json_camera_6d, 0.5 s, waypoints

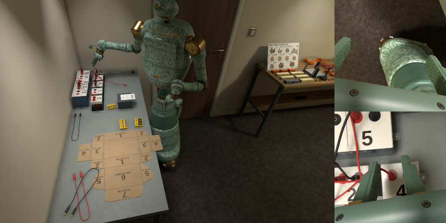R -678 -438 1824, -57 71 42, -33 -66 67, 32. L 31 7 1432, -17 85 49, -84 -38 37, 110. Base. Camera 1036, 6 -77 -64
{"right": {"position": [-0.678, -0.438, 1.824], "rotation": [-0.754, -0.244, -0.610, -0.330, -0.663, 0.672], "gripper": 0.032}, "left": {"position": [0.031, 0.007, 1.432], "rotation": [-0.509, 0.356, -0.784, -0.845, -0.381, 0.375], "gripper": 0.110}, "base": [0.000, 0.000, 0.000]}

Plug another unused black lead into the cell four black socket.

{"right": {"position": [-0.567, -0.468, 1.896], "rotation": [-0.938, 0.204, -0.281, -0.325, -0.799, 0.506], "gripper": 0.032}, "left": {"position": [0.030, 0.007, 1.432], "rotation": [-0.509, 0.357, -0.784, -0.845, -0.381, 0.375], "gripper": 0.110}, "base": [0.000, 0.000, 0.000]}
